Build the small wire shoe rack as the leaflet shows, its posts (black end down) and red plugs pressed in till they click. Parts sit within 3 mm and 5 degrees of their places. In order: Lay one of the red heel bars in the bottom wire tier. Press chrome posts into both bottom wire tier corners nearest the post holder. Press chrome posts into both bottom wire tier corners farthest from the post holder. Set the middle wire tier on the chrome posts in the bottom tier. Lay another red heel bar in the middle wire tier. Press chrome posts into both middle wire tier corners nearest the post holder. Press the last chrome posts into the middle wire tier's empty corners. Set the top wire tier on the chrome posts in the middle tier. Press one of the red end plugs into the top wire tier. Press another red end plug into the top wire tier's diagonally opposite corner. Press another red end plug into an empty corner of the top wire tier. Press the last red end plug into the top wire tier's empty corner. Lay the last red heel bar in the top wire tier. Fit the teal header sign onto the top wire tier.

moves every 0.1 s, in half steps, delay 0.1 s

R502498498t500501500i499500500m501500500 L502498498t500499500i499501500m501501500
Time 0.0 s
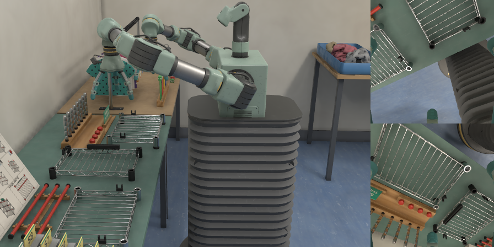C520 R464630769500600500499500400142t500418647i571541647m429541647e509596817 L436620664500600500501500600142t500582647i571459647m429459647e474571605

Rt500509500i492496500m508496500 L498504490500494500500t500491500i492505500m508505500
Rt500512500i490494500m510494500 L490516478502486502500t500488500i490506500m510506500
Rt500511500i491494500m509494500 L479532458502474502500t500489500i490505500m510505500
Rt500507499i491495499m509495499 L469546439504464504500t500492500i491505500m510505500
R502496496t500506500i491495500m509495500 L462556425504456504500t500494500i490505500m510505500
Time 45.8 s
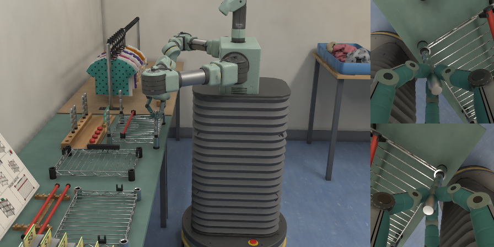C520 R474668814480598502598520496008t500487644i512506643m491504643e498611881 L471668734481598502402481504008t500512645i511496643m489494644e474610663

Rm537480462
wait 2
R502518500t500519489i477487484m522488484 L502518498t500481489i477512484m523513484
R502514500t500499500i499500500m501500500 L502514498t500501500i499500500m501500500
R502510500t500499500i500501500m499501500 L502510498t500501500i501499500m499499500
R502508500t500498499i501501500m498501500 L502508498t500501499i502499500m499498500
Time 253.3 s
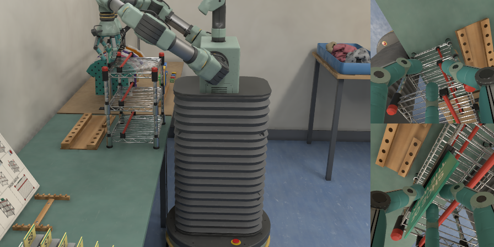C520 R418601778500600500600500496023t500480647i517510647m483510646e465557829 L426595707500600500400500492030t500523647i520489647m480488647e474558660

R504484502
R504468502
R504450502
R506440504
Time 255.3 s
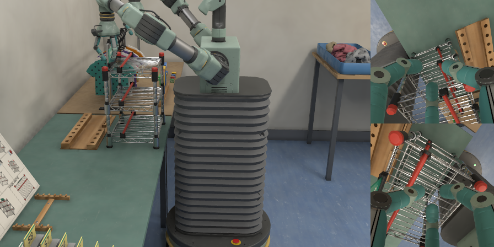C520 R442586810500600500600500496023t500480647i517510647m483510646e486548860 L426595707500600500400500492030t500523647i520489647m480488647e474558660

hold
hold
hold
hold
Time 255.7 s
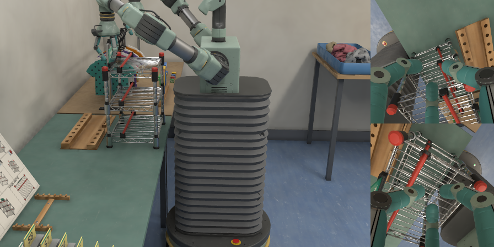C520 R442586810500600500600500496023t500480647i517510647m483510646e486548860 L427595707500600500400500492030t500523647i520489647m480488647e474558660

hold
hold
hold
hold
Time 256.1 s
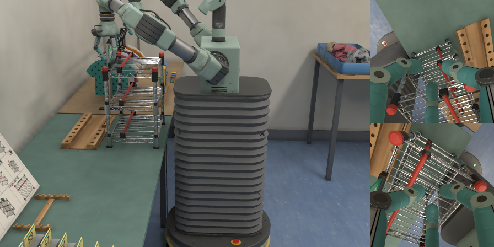C520 R442586810500600500600500496023t500480647i517510647m483510646e486548860 L426595707500600500400500492030t500523647i520489647m480488647e474558660

done
